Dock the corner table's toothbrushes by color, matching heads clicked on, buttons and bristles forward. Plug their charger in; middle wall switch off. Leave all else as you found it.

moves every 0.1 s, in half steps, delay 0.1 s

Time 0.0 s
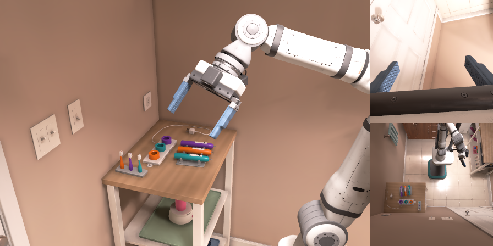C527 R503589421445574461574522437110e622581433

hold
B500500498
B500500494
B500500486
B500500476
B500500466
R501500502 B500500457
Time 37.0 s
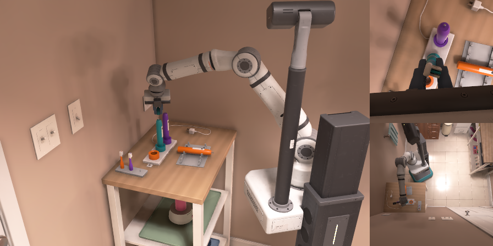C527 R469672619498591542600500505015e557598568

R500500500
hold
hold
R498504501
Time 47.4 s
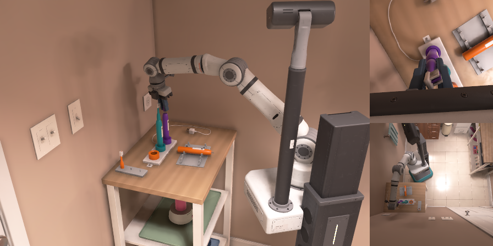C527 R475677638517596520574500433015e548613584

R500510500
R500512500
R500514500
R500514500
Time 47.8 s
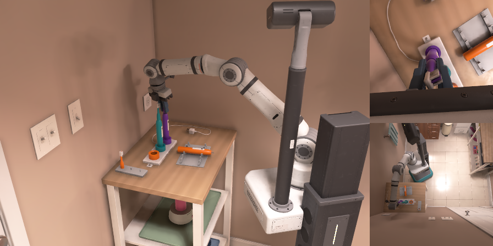C527 R475678637517596520574500433015e548613584

R500518500
R500522500497500499500
R500520500
R500524500
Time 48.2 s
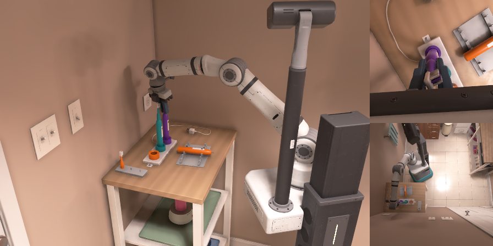C527 R475680637517596520574500433015e548613584

R500530500
R498502501500500500500
hold
R499502503
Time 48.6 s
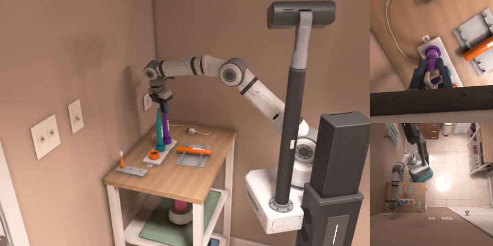C527 R475680637517596520574500433015e548613584

hold
hold
hold
R500500500497500499517
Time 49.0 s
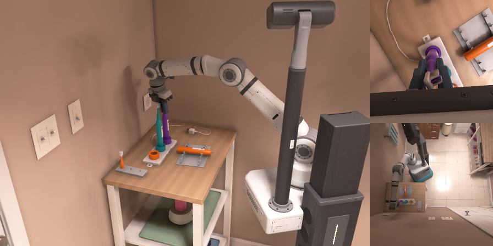C527 R475680637517596520574500433015e548613584

R500498500
hold
R502498499
hold
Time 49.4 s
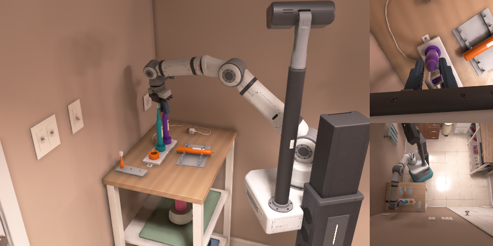C527 R475680637518597519574499433030e548613584

hold
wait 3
R496492495
R491482486501498502514
R487460475501492502500
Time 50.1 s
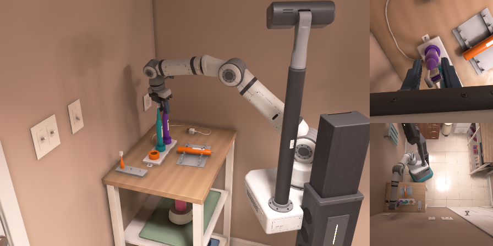C527 R475678637518597519574499433032e548613584

R488438466499486504500
R498422458494478508500
R512416455491474512500
R526428455486480520500
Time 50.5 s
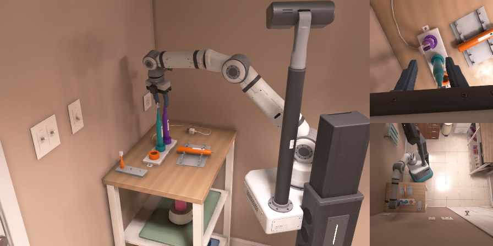C527 R473665629511598518582502443046e551608580

R537450455477494525500
R549486464474514528500
R553520471473530526500
R555546474476544523500
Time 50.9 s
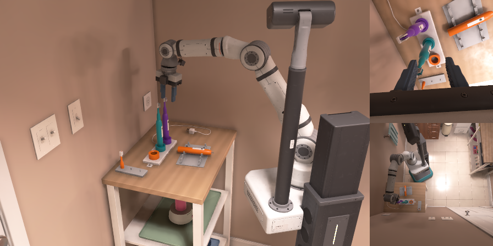C527 R482658621492600503580508441046e567594575

R553558477481552519500
R552566479486554514500
R553570481489556510500
R551572482491556510500
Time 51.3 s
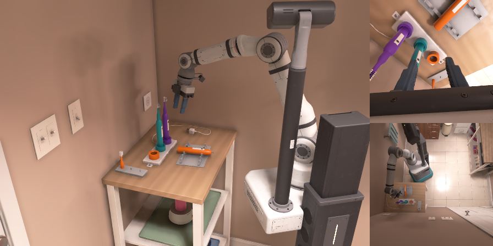C527 R493670616479598497552508415046e581586572

R551572482491556510500
R551572482493558509500
R549570483493558509500
R543566485493554509500
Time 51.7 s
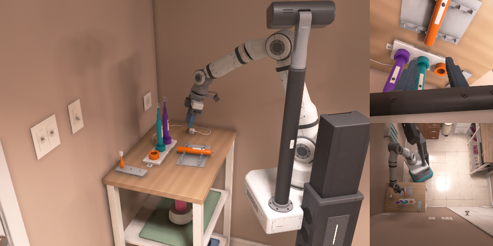C527 R504686612471596502511505401046e588583568

R538560489494548508500
R526546491496536506500
R516530492497524503500
R508514497499512503500
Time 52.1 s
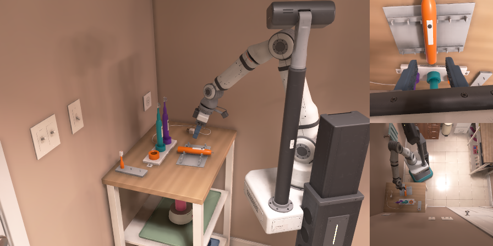C527 R511697610467594508479501402046e590582567

hold
hold
hold
R500514500
R501530502
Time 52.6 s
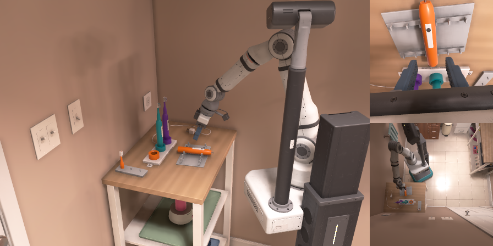C527 R512699609467594509475500403046e590582567

R499556503
R499574503500498500500
R499578503
R501568502
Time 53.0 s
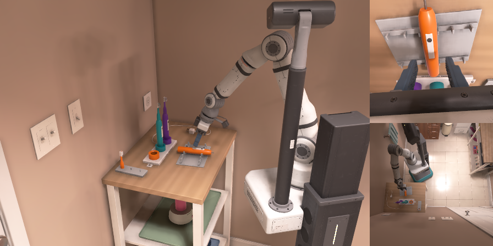C527 R512709610467594508476500403046e584585571

R502548499
R499528498500500500460
R499514498500500500460
R500506500500500500460
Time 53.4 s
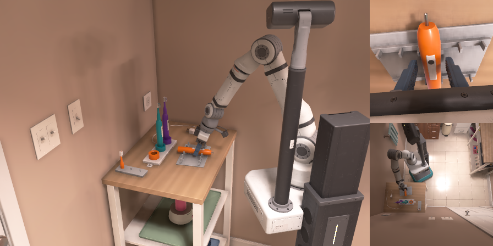C527 R512720610467594508476500403046e576589576

R500502500500500500460
R500500500500500500467
hold
hold
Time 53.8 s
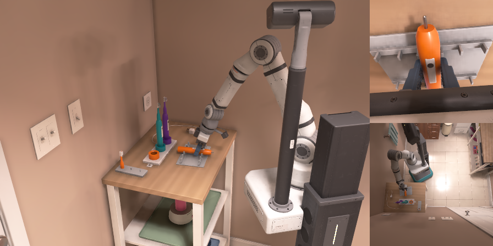C527 R512721610467594508477500403028e576589576

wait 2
R500488500
R498476501502498499500
R496464499509488501500
R491458499516478503500
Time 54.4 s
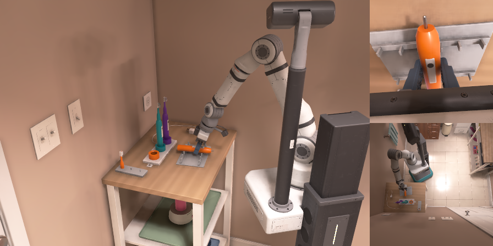C527 R512718610467594509478501402028e577588575

R485460501525468506500
R479466501532458506500
R473472501536454504500
R470476500537454504500
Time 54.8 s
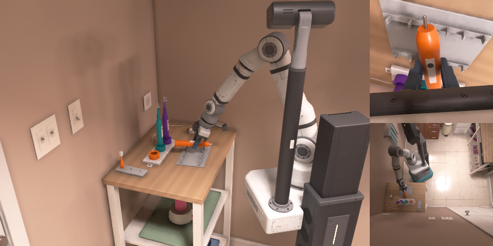C527 R508710610460590517504520402028e582585570

R470476500537454504500
R470476498539454503500
R468476499541454502500
R467478497542456500500
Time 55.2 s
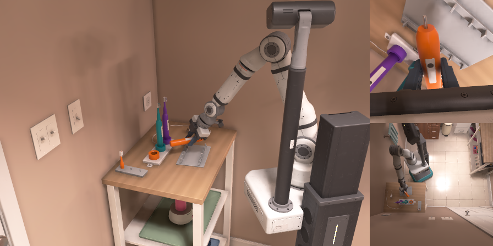C527 R501706610450583527535547419028e582584568

R467478497542458498500
R464478496544458497500
R464476496544458499500
R464478496544458497500
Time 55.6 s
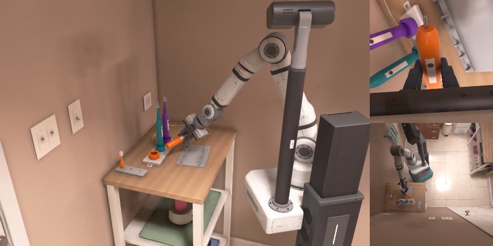C527 R494701609441574534556567452028e581585566

R464478494545458497500
R463476492547460496500
R463476492547462496500
R463478492547462496500
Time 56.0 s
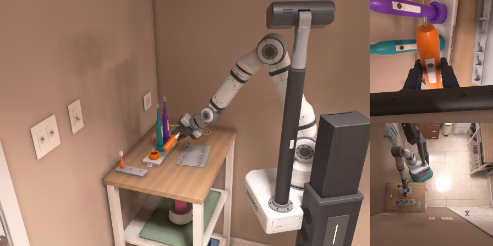C527 R486696608432563538567575496028e579585565

R461480491547464494500
R461478491547464494500
R460478489549464495500
R460480489549466495500
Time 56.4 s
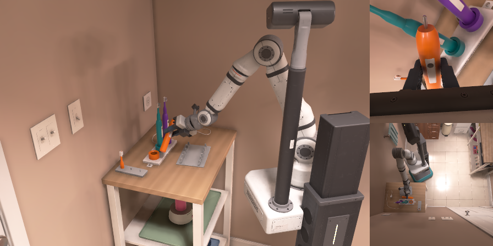C527 R478692606424552538565565540028e576587564

R458482489550468493500
R458484489550468493500
R458490489550468493500
R457494492552470492500
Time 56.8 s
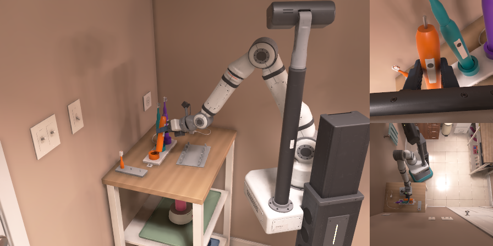C527 R469689604417542536553541575028e571589565

R460502495550472491500
R467508497545474490500
R476510498535480492500
R485506499524488496500
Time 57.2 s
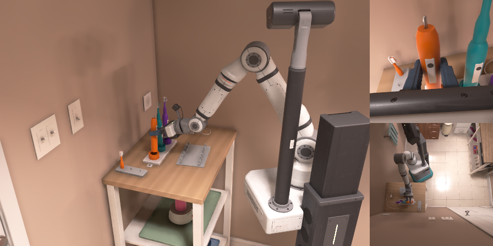C527 R461690603412536532537507593028e565593566

hold
hold
R502500499500500500500
R500500500
R500500500
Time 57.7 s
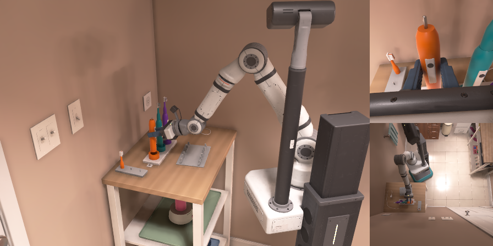C527 R459690603412534532534500594028e563594567

R500504500
R502508499
R500510500
R500512500
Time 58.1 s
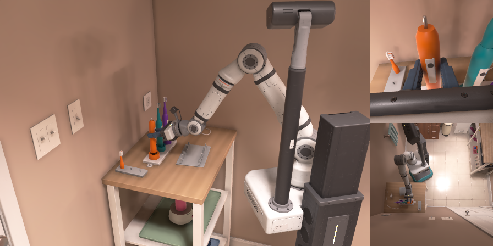C527 R459692603412534532534500594028e562595567

R500512500
R502512499
R502510499
R500510500
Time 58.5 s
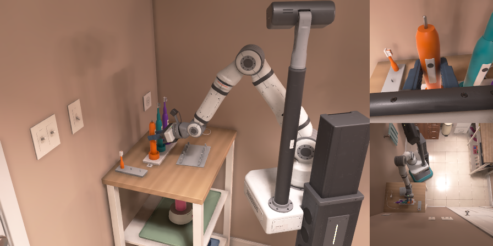C527 R460694603412534532534500594028e560596568

R500510500
R500510500
R500512500
R500512500
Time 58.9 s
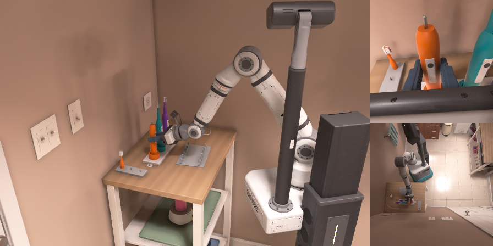C527 R460697603412534532534500594028e559597568

R500510500
R500510500
R500510500
R500510500
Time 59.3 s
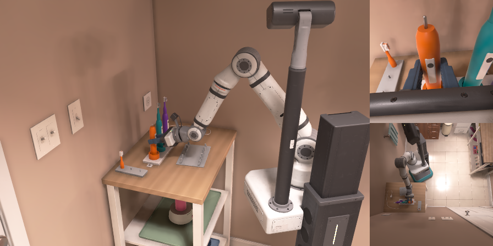C527 R460699603412534532534500594028e557599569

R500514500
R500516500
R498502501500500500500
hold
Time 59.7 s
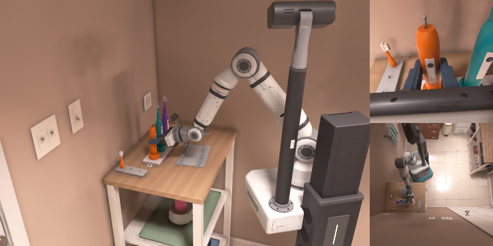C527 R460699603411533532534500594028e557599569

hold
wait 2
R500500500
hold
hold
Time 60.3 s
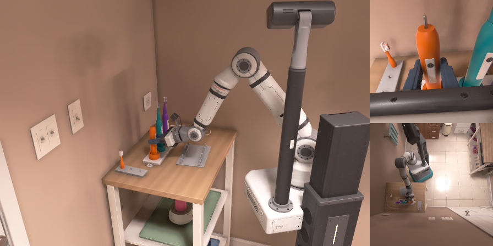C527 R460699603411534532534500594028e557599569

hold
R498500501500500500518
hold
hold
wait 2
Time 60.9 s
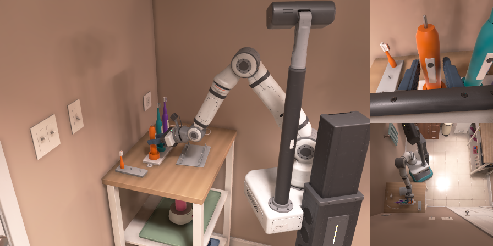C527 R459699603411534532534500594042e557599569

hold
hold
hold
R511498496
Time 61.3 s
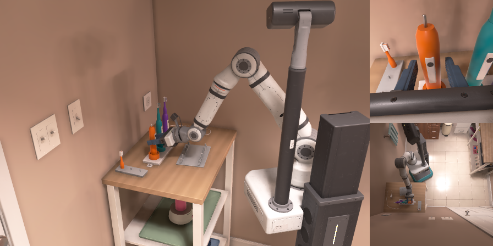C527 R459699603411534532534500594046e557599569

R524498489499500498486
R542494475499498496500
R550494457497496491500
R533494437495494480500
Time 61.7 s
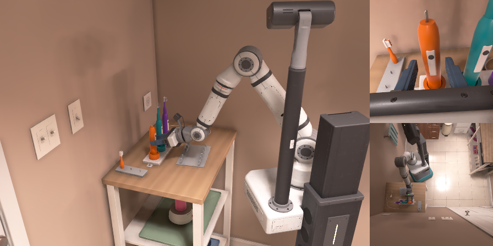C527 R464699600412535531533500594046e560596568

R504494428492490471500
R462496435489486464500
R431496450489486462500
R411496466489486462500
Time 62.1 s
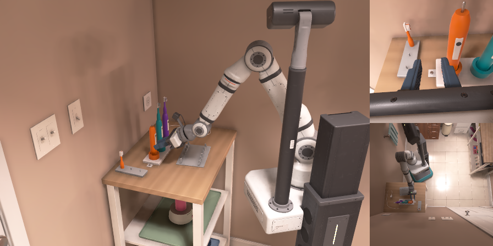C527 R466697587418553523527499596032e567591561

R405496476489488462500
R407496488490490461500
R413498493493490462500
R421500498496492463500
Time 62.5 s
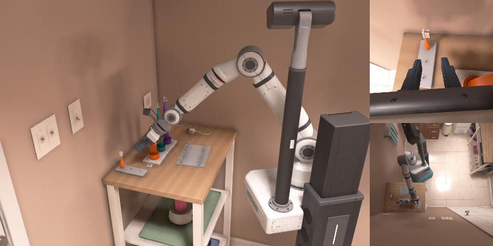C527 R446697581435575512518501598032e558597561

R432504505494492466500
R452504508495494474500
R470504506498496484500
R488500502499498492500
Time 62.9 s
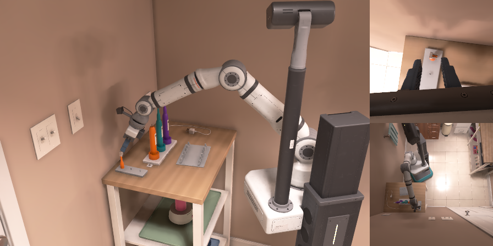C527 R432697582455589505513500599032e543610563

hold
hold
hold
hold
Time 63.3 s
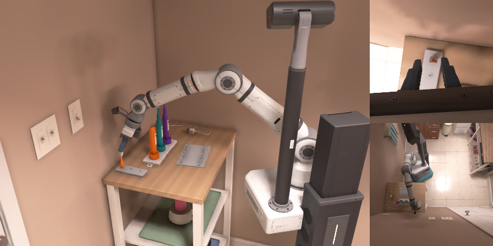C527 R430698582458591505512500599032e541613563

hold
R498512501
R496530501
R494558500
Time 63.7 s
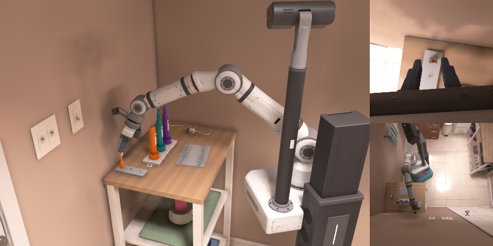C527 R430699582458591505512500599032e541613563

R494576500
R494578500
R494568500
R496548501
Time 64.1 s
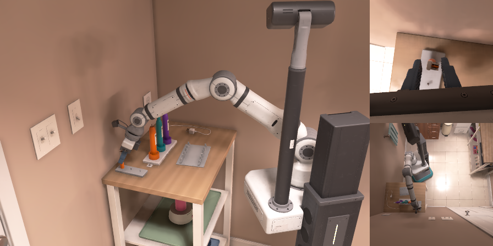C527 R428714582458591505512500599032e536619564

R498528501500500500468
R500514500
hold
hold
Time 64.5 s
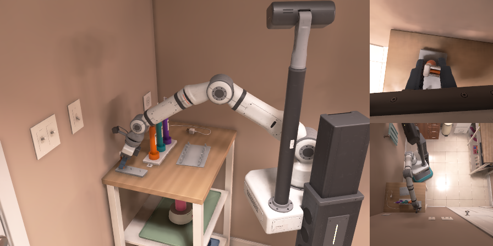C527 R428720582458591505512500599018e534623565

R500500500
hold
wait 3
R500488500
R501474502500502500500
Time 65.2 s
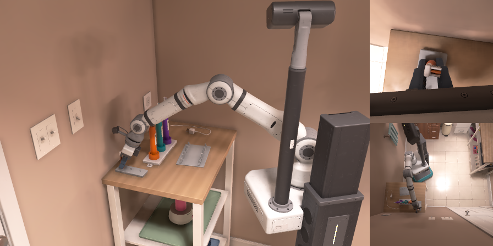C527 R428720582458591505512500599015e533623565

R506452504500512500500
R513436508499522498500
R524426515497536497500
R533424522494550496500
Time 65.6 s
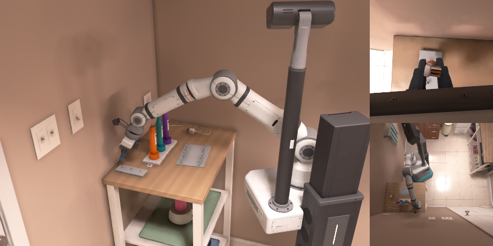C527 R430709584460591509524501597015e537619564

R540424528496558495500
R544424529499562496500
R547424530499564498500
R549426531499564498500
